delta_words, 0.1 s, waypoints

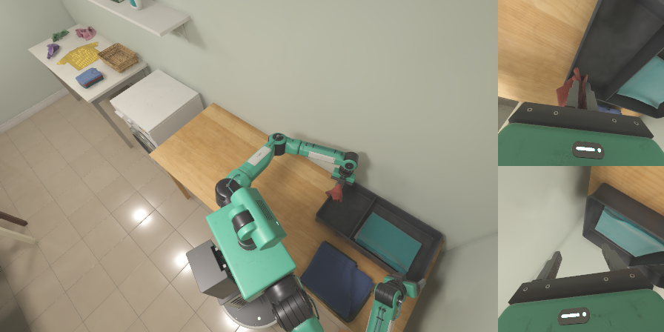R 593 1159 127, 77 55 33, -64 68 36, 80. L 392 1204 588, -11 97 -22, 89 0 -46, 10. Base. Camera 1415, -7 84 53, 100 8 0

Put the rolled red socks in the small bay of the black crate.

R right 0 tipaway 0 L right 28 down 8 near 14 tipnear 1 cw 3 tipright 5 close 5 B500500500
